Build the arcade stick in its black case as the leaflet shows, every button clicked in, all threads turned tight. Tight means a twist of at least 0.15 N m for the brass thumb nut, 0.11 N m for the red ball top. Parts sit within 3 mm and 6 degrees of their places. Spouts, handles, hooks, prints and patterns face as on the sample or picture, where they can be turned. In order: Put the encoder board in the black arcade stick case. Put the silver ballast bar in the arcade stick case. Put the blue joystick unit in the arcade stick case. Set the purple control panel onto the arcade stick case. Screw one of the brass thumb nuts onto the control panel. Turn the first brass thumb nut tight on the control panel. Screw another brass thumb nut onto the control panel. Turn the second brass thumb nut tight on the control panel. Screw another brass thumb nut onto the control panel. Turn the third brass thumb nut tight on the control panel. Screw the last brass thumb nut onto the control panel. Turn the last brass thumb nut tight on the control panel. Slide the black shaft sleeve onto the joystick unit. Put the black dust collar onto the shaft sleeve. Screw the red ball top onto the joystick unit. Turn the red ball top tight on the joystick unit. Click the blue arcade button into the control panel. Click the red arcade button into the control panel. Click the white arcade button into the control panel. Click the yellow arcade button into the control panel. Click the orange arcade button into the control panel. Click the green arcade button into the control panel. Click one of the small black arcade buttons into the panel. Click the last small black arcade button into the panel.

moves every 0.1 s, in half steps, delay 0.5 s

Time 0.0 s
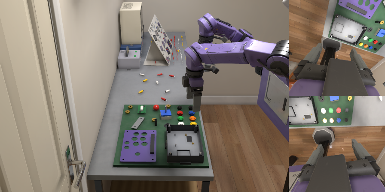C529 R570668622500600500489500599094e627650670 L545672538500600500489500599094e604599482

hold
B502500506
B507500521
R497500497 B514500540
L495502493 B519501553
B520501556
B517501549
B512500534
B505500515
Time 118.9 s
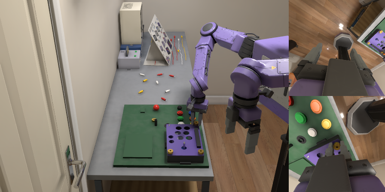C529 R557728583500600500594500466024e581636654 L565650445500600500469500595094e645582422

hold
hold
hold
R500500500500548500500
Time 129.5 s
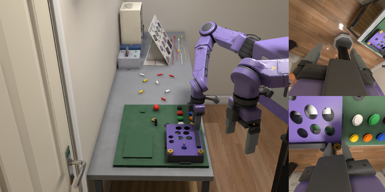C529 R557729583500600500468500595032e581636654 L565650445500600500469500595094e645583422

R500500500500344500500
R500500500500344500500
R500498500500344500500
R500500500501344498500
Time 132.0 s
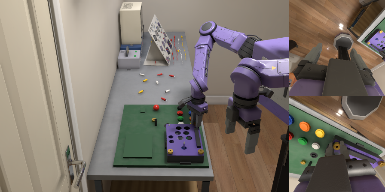C529 R557729583500600500540500408022e580635653 L565650445500600500469500595094e645583422

R501500498499656502500
R500500497499658502500
R500500497499658502500
R500500497500658500500
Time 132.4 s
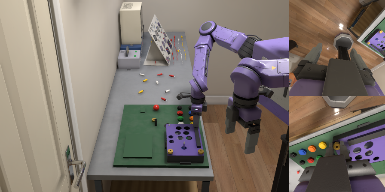C529 R557729583500600500458500409022e580634653 L565650445500600500469500595094e645583422

R500500497500656500500
R500500497502656501500
R498500499502656501500
R498500499502656501500
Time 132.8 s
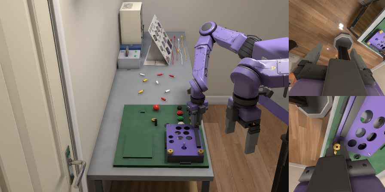C529 R557729583500600500403500474022e580635654 L565650445500600500469500595094e645583422

R498500499500658503500e502504504
R498500499500658503500
R498500499500658503500
R498500499502656501500
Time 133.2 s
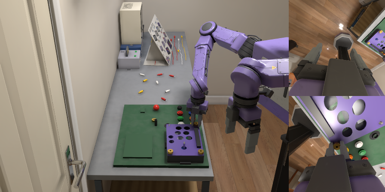C529 R557729583500600500418500557022e580635653 L565650445500600500469500595094e645583422

R497500500500656500500
R497500500500648500500e500502503
R497500500502608501500
R497500500502562501500
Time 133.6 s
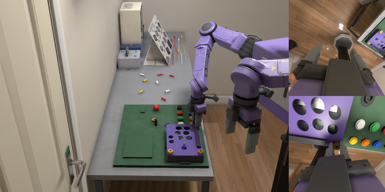C529 R557729583500600500491500600022e580635654 L565650445500600500469500595094e645583422

hold
hold
hold
hold
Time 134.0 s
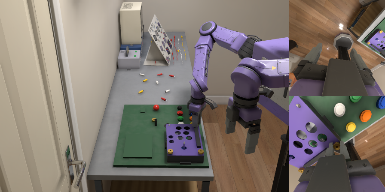C529 R557729583500600500568500573022e580635654 L565650444500600500469500595094e645583423

hold
R497500500500452500510
R497500500500402500500
R497500500500364500500e502502504
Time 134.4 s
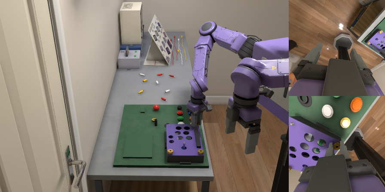C529 R557729583500600500580500560022e580635653 L565650445500600500469500595094e645583423

R497500500500348500500
R497500500500344500500
R497500500500342500500
R500502500500342500500
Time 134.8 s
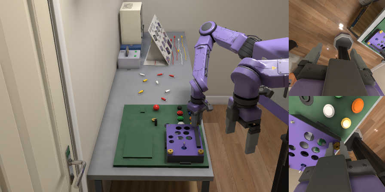C529 R557729583500600500560500580022e580635653 L565650445500600500469500595094e645583423

R501500498500342500500
R503500500500344500500e497500500
R500500500501344498500
R500500500501344498500e500502503
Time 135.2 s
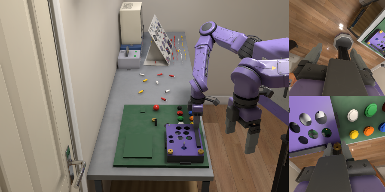C529 R557729583500600500478500598032e580635653 L565650445500600500469500595094e645583423

R499500502500342500500
R500500500500342500500
R500500500500344500500
R500500500500344500500
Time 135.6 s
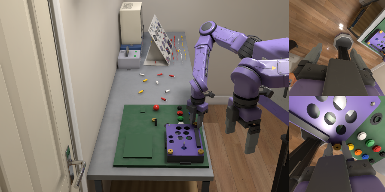C529 R557729583500600500417500556032e580635653 L565650445500600500469500595094e645583423

R500500500500344500500
R500500500500344500500
R500500500500344500500e497500500
R500500500500342500500
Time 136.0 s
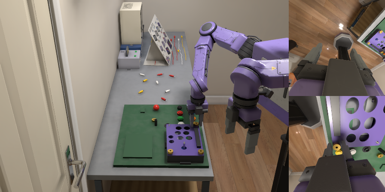C529 R557729583500600500404500472032e580635653 L565650445500600500469500595094e645583423

R500500500501342498500
R500500500500342500500e499500502
R500498500500352500500
R500498500500392500500
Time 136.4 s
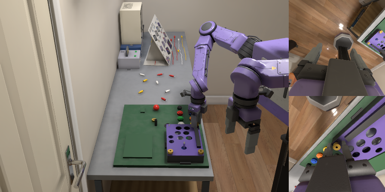C529 R557729583500600500469500405032e580635653 L565650445500600500469500595094e645583423

hold
R502500501500474500500
hold
hold
